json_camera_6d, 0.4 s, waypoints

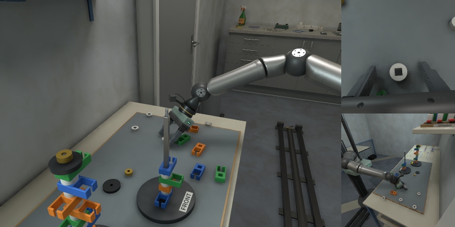R -18 95 976, -60 79 13, -40 -43 81, 76. Base. Camera 566, 2 -89 -46
{"arm": {"position": [-0.018, 0.095, 0.976], "rotation": [-0.691, -0.435, -0.577, -0.401, -0.434, 0.807], "gripper": 0.076}, "base": [0.000, 0.000, 0.000]}

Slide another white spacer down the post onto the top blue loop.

{"arm": {"position": [-0.018, 0.095, 0.975], "rotation": [-0.694, -0.437, -0.572, -0.401, -0.426, 0.811], "gripper": 0.036}, "base": [0.000, 0.000, 0.000]}
